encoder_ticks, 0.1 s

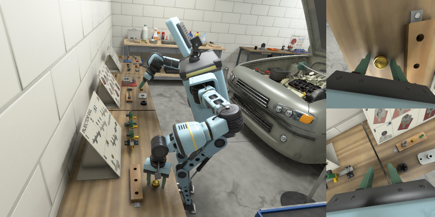R joints 116 25 -80 124 -112 101 93, 452 -62 196, 50 1 -87, 2 -100 0, 40. L joints 92 110 -92 101 -87 66 73, 249 652 15, 0 0 -100, 99 -14 0, 56. Torso joints 430. Base. Camera 224 1304 729, 3 -89 -45, -99 -8 8
3369,2337,1138,3462,769,3200,3110,40,3095,3301,1000,3200,1059,2801,2874,56,430,0,0,2048

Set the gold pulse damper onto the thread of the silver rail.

3369,2336,1138,3461,769,3201,3109,40,3093,3297,994,3197,1058,2792,2873,56,430,0,0,2048
